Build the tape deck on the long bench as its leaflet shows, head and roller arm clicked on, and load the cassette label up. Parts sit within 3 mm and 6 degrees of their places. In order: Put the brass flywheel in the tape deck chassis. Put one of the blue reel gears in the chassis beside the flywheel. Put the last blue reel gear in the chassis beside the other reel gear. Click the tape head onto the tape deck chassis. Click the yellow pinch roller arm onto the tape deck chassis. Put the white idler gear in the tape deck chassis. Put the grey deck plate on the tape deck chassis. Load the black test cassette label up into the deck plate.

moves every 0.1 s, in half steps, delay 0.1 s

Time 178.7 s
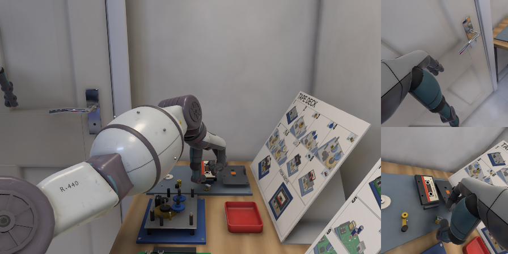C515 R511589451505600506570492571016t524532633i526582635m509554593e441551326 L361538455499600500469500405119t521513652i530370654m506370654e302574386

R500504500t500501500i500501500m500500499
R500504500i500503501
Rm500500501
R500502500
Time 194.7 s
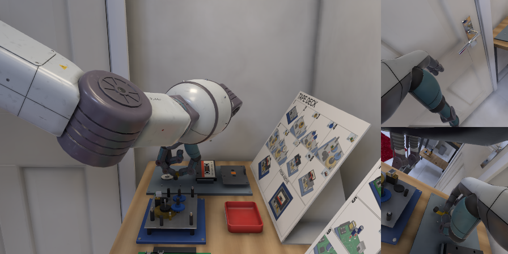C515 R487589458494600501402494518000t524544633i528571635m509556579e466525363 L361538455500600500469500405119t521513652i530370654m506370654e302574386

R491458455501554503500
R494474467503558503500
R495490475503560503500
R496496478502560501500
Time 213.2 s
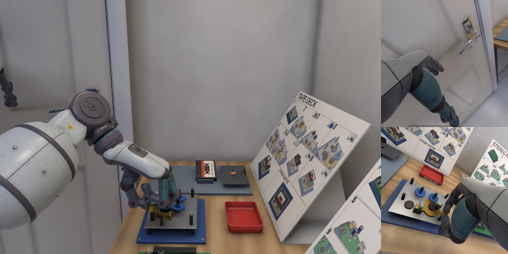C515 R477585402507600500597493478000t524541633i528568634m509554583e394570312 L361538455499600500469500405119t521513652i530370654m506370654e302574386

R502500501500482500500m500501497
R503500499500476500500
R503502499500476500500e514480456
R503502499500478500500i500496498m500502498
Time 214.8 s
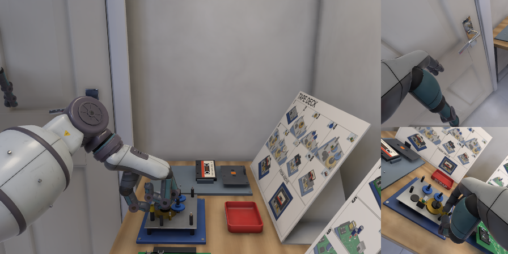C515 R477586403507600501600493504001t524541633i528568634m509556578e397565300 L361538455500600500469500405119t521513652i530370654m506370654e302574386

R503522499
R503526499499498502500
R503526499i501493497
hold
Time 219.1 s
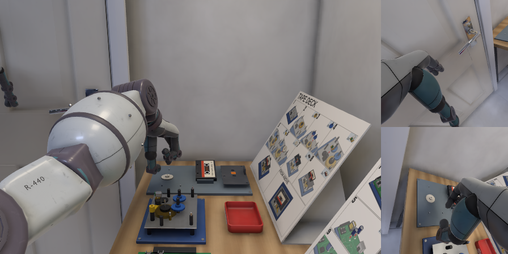C515 R479580451503600505544494589019t524530633i525585635m509555592e445543314 L361538455499600500469500405119t521513652i530370654m506370654e302574386

R503502539502464501500
R504502535502466501500
R503508543501470503500
R502516553501476503500
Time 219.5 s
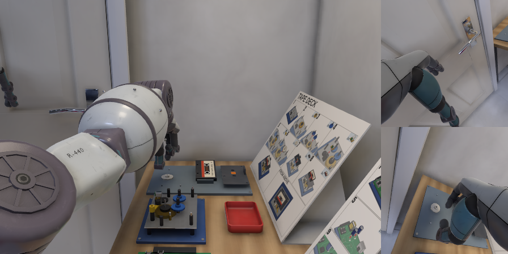C515 R479581459502600505522494597019t524530633i525585635m509555592e452537318 L361538455499600500469500405119t521513652i530370654m506370654e302574386

R502530553502480501500
R502540547502482501500
R500536534502486501500
R500524519502490501500
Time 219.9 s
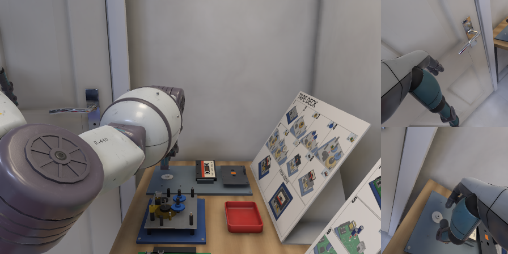C515 R479587471500600506504494600019t524530633i525585635m509555592e456538331 L361538455499600500469500405119t521513652i530370654m506370654e302574386

R502512507
R499504502
hold
hold
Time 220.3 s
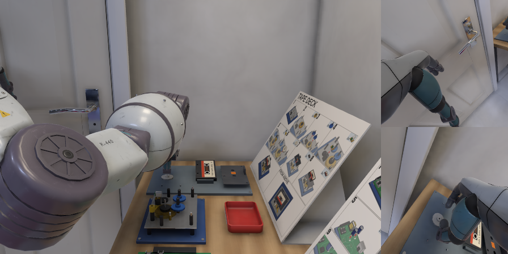C515 R480590472500600507501493600019t524530633i525585635m509555592e456538332 L361538455499600500469500405119t521513652i530370654m506370654e302574386

R500518500498500499500t500502500i500498500
R500536500t500505500i501495500
R501538498497500501500
R500526500i501495500
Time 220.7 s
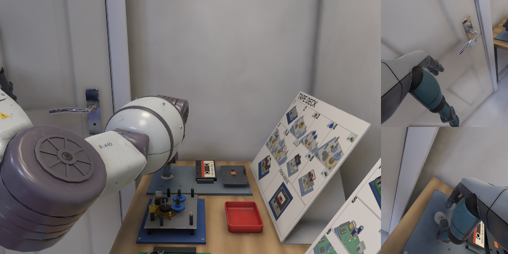C515 R479594472500600506501494600016t524532633i526583635m509555592e455539333 L361538455499600500469500405119t521513652i530370654m506370654e302574386

R500512500t500502500i500495500
Ri500495500
Rt500502500i500495500
Rt500503500i501495500
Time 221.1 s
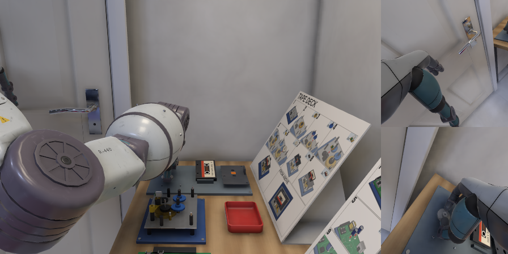C515 R479597472499600505501495600009t524536633i526577635m509555592e454540334 L361538455499600500469500405119t521513652i530370654m506370654e302574386

Rt500503500i501495500
Rt500504500i501495500
Rt500504500i500495500
Rt500504500i500498500
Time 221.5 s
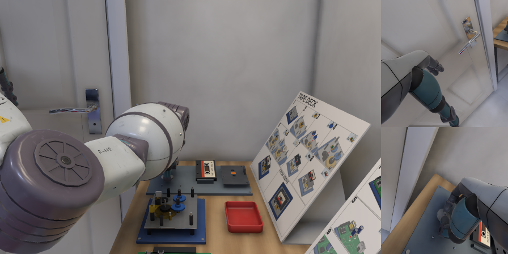C515 R479597472500600505501495600002t524540633i527570635m509555592e454540334 L361538455499600500469500405119t521513652i530370654m506370654e302574386

Rt500500499
Rt500502499i500498499
Rt501503498i501496498m500500497
Rm500499496
Ri501496498
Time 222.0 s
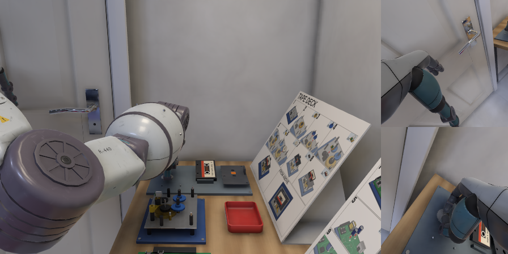C515 R479597472500600505501495600000t524542633i527570636m509555591e454540334 L361538455499600500469500405119t521513652i530370654m506370654e302574386

Rt500503499m500500496
R500500500m500500496
R501488498
R502470494m500501497
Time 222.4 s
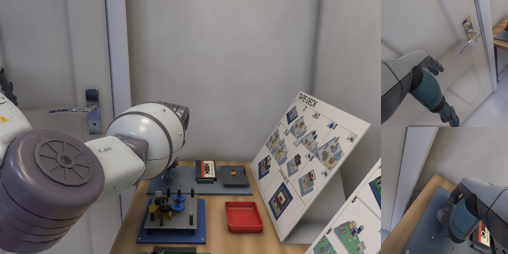C515 R479596472500600505501495600000t524542633i528570636m509554585e454540333 L361538455499600500469500405119t521513652i530370654m506370654e302574386

R502454486t501504499i501495498m500501497
R502446473t500503499i500496499m500501497
R505442449t500502499i500497499m500500499
R508446427t500503499m500500501e513460424
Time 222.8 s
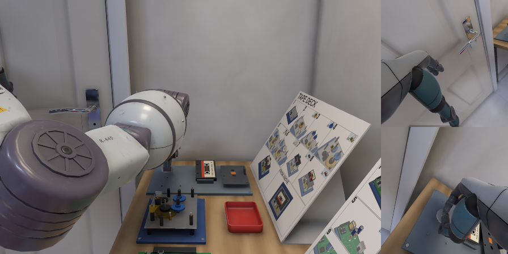C515 R480587468500600505501495600000t524541633i527569636m509555582e457536330 L361538455500600500469500405119t521513652i530370654m506370654e302574386

R510466407i501497498m500500501e503462411
R509486396t501504498i501496498m500500499e492466405
R510494394500500500500m500500498
R510496394t501505498m500500497
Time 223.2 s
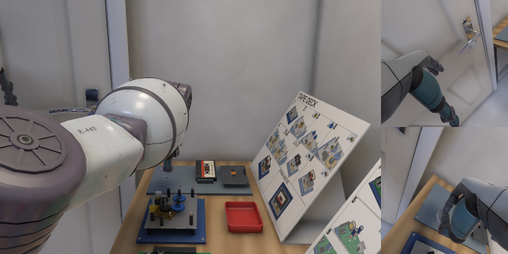C515 R482580445500600506501494600000t524541633i528569636m509555582e456526306 L361538455500600500469500405119t521513652i530370654m506370654e302574386

R510498394i500495497
R512500395t500506497i501494497m500501498
R512500395
R512498401
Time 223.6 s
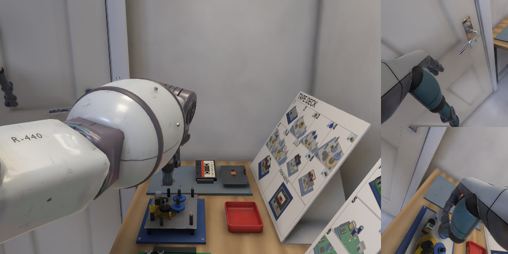C515 R484580422500600506501494600001t524541633i527569636m509556579e448522287 L361538455500600500469500405119t521513652i530370654m506370654e302574386

R508500414
R507502431
R506508445
R505514458
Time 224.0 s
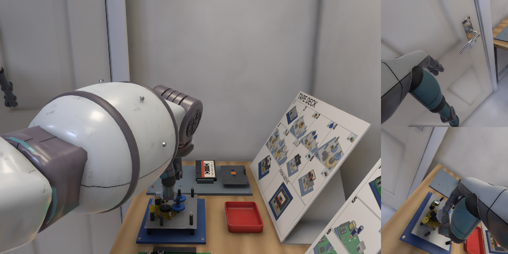C515 R486579408500600506501494600001t524541633i527569636m509556579e441521278 L361538455500600500469500405119t521513652i530370654m506370654e302574386

R503522476t501505498i501495498
R501526490t500504498i500496498m500500501
R501520498t500503499i500497499m500499503
R500512500m500499504
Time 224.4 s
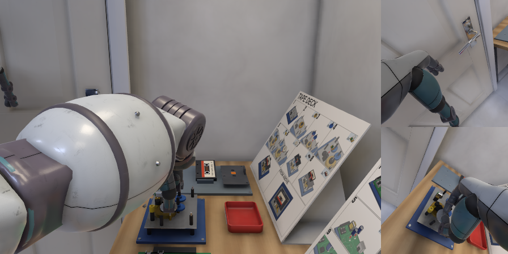C515 R486584404500600506501494600000t524541633i527569636m509556580e437522275 L361538455499600500469500405119t521513652i530370654m506370654e302574386

Rm500499504
hold
hold
R501504503
R503506503
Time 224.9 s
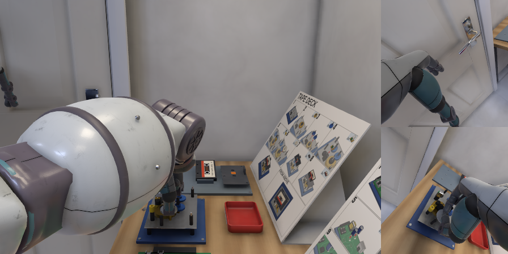C515 R486585404500600505501495600000t524541634i527569636m509555584e437522275 L361538455499600500469500405119t521513652i530370654m506370654e302574386

R503508503
R501508503
R501512503
R500516500
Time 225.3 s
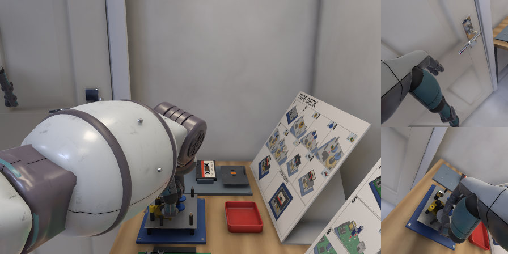C515 R487586404500600505501495600000t524541634i527569636m509555584e437523276 L361538455499600500469500405119t521513652i530370654m506370654e302574386

R498512499
hold
R500502500i501497498m500500501
hold
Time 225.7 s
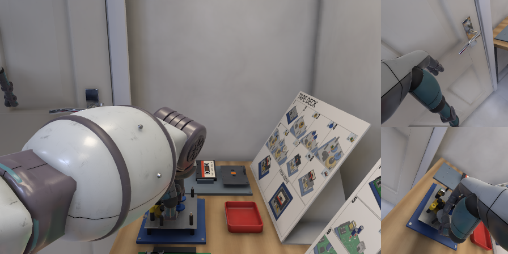C515 R487588404500600505501495600000t524542634i527569636m509555584e437524276 L361538455499600500469500405119t521513652i530370654m506370654e302574386

hold
R500500500t500501500i500499500m500500499
R500498500t500499500i499500500m500500499
Ri499501500
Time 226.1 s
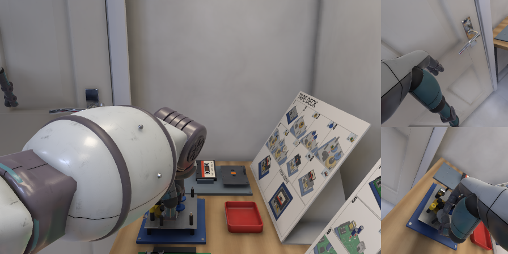C515 R487589404500600505501495600000t524542634i528569636m509555585e437524276 L361538455499600500469500405119t521513652i530370654m506370654e302574386

Rt500498500
Rt500498500i500503500m500500502
Rt500495500i499508500m500500505
Ri499508499m500500506
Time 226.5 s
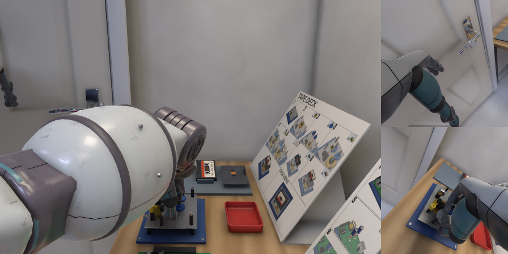C515 R487588404500600505501495600002t524540634i527570636m509555584e437524276 L361538455499600500469500405119t521513652i530370654m506370654e302574386

Rt500498500m500500506
R500498500t500501500
R500492500
R500474500m499500501
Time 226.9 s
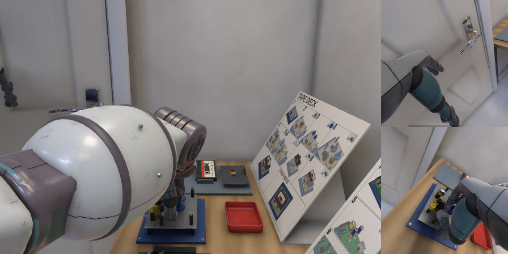C515 R487588404500600505501495600009t524537634i526578635m509554592e437524276 L361538455499600500469500405119t521513652i530370654m506370654e302574386

R500458500
R500452500
R500454500
R500464500
